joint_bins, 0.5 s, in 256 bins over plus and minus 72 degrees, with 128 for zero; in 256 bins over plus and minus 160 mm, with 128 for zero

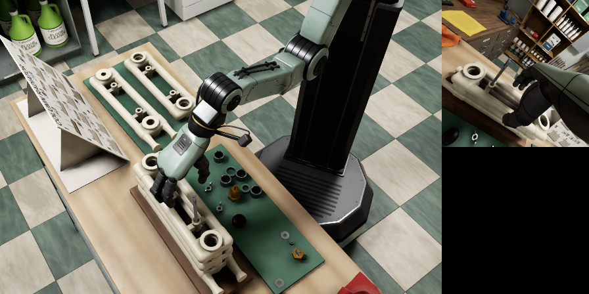R joints 20 26 90 -6 -79 9, 702 -229 182, 1 1 -100, 86 -50 1, 78, tips 20 8 149, 30 104 150, 8 106 150, -14 48 80. Torso joints 792. Base. Camera 1227 77 1126, -56 -23 -79, -38 93 0

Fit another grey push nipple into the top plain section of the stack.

128 112 153 141 120 106 102 128 137 128 128 119 128 128 117 128 128 128 128 128 128 128 128
